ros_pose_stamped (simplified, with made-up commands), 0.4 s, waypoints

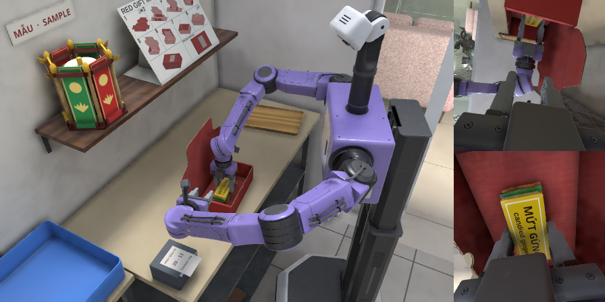R 486 -44 843, 0 0 -100, 97 -23 0, 51. L 519 167 1006, -12 -92 -37, 99 -13 0, 41. Base. Camera 268 1072 1947, 14 -76 -63, -99 -15 -3
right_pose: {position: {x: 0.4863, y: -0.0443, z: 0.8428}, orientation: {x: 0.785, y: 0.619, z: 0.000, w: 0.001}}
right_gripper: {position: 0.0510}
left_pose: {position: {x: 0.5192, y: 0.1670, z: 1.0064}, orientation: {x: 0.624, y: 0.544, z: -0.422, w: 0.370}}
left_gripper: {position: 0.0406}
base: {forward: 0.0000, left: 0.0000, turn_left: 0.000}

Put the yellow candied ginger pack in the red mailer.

right_pose: {position: {x: 0.4865, y: -0.0447, z: 0.8421}, orientation: {x: 0.785, y: 0.619, z: 0.000, w: 0.001}}
right_gripper: {position: 0.0680}
left_pose: {position: {x: 0.5188, y: 0.1667, z: 1.0067}, orientation: {x: 0.624, y: 0.544, z: -0.422, w: 0.370}}
